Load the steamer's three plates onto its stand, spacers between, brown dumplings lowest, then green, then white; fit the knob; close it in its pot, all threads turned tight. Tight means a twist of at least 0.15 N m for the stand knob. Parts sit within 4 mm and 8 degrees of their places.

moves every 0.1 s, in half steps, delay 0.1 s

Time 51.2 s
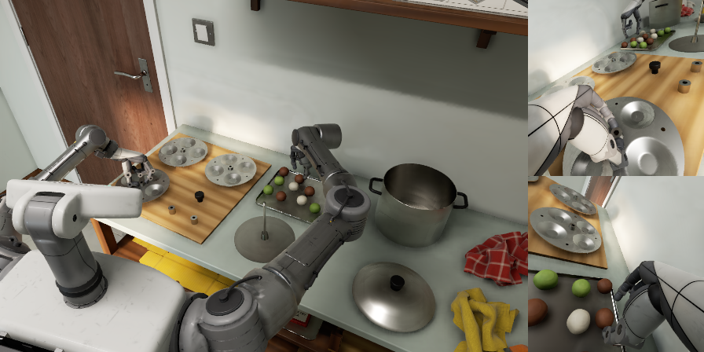C539 R534717527500600500454500589029t513519634i516583635m507547580r489543572e549660418 L397724521516594471413500451006t517466622i518434624m507453580r489457571e326693448

Lt501491497i502508495m500500497r500500497
Lt501486495i502511493m500500496
Lt501487496i502511495r500500497
Lt501487496m500500497r500500497
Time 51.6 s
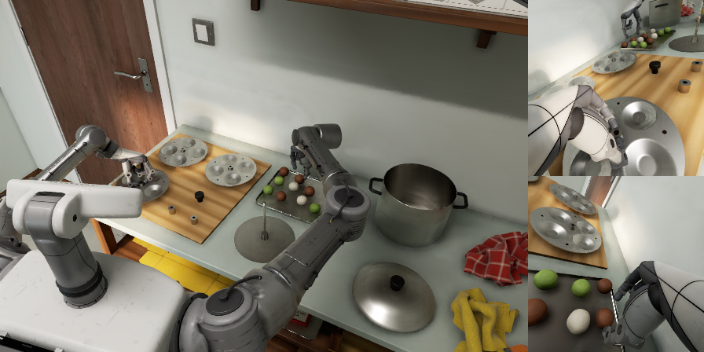C539 R534717527500600500454500589029t513519634i516583635m507547580r489543572e549660418 L397725521516594471413500451004t517465622i519436623m507453577r489457569e326693448

Lt501492498i501507497m500500497r500500497
L502492498t500495499i500505499m500500497r500500497
L500482498t500495499m500500497r500499497
L509468493i501505498m500500497r500499497
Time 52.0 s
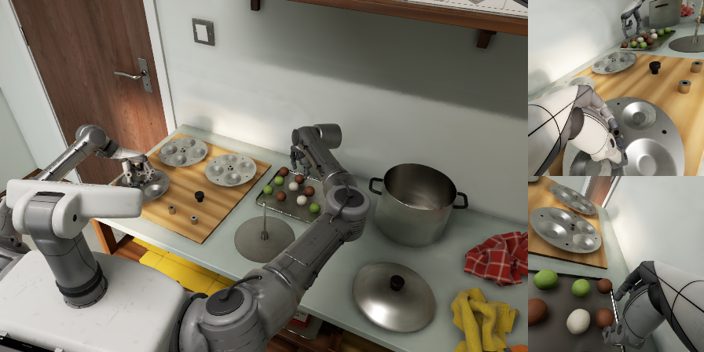C539 R534717527500600500454500589029t513519634i516583635m507547580r489543572e549660418 L397723521516594471413500451005t517465622i518435624m507453573r489456564e326693449

L525458486t500495498i501506497m500500497r500499497
L552454477t500494498m500499497
L579456465t500493497i501508496r500499498
L596458458t501491497i502509496m500499498
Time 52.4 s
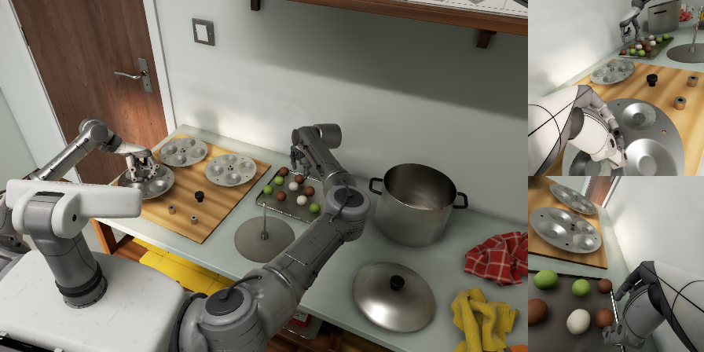C539 R534717527500600500454500589029t513519634i516583635m507547580r489543572e549660418 L407715516516594471413500451005t517465622i518435624m507452569r489455561e328691451

L600456457t501490497i502510495m500499499r499498499
L600456457t501489497i502511495
L600458457500502498500t501488496i502512494
L600458457t501488496
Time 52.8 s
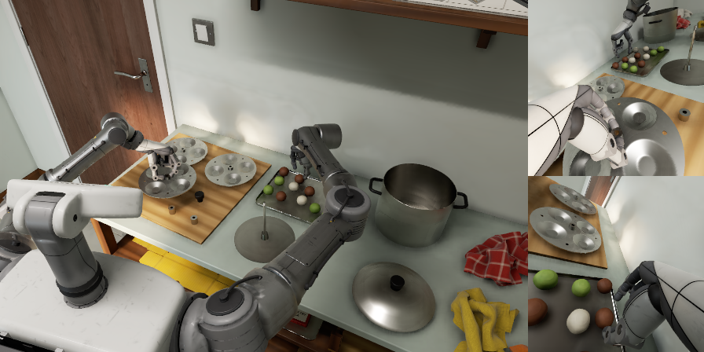C539 R534717527500600500454500589029t513519634i516583635m507547580r489543572e549660418 L429706508516594471413500451005t517464622i519436624m507452568r488453560e338691456

L600458457t501488496
L600458455t501488496
L600458457t501488496
L600458457t501488496
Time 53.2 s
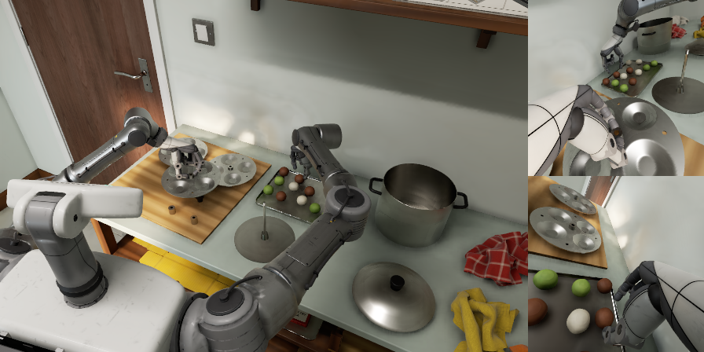C539 R534717527500600500454500589029t513519634i516583635m507547580r489543572e549660418 L451698499516594471413500451005t517464622i519436624m507452568r488453560e351688462

L600458457t501488496
L596458456t501488496
L592460458500502500500t501488496
L577466465t501488496
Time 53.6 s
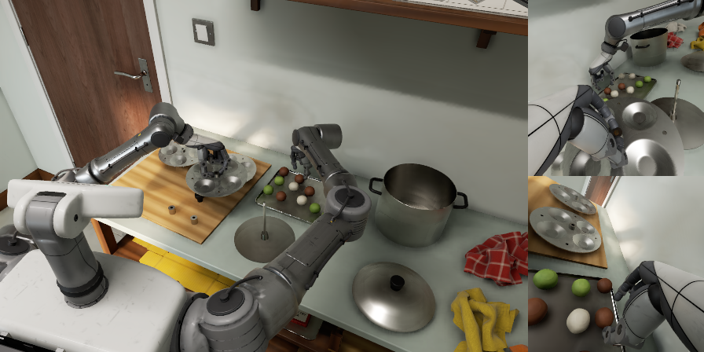C539 R534717527500600500454500589029t513519634i516583635m507547580r489543572e549660417 L472690490516594471412499452005t517464622i519436624m507452568r488453560e368684467

L556474475t501488496
L531484485t501488496
L513490493t501488496
Lt501488496
